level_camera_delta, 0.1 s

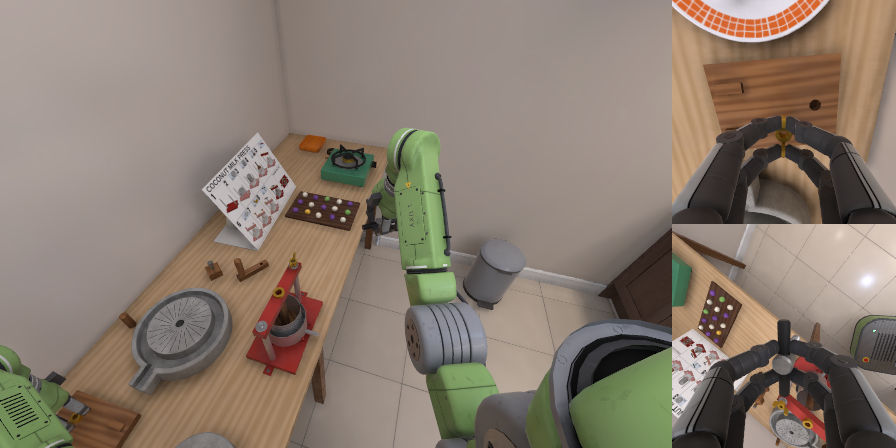R 113 506 534, -10 95 29, 32 31 -90, 7, tips 19 -11 146, 18 12 146, -18 11 146, -18 -12 146. L -596 771 176, -1 100 0, -93 -1 37, 0, tips 18 6 146, 18 -7 146, -18 -7 145, -18 6 145. Base. Camera 849, 0 69 72, 100 0 0

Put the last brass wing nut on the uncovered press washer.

R501499500500500500493t500525486i499462474m499462474r499535478 L540463515500507500500t500473483i500538473m500536475r500465475 B500500500
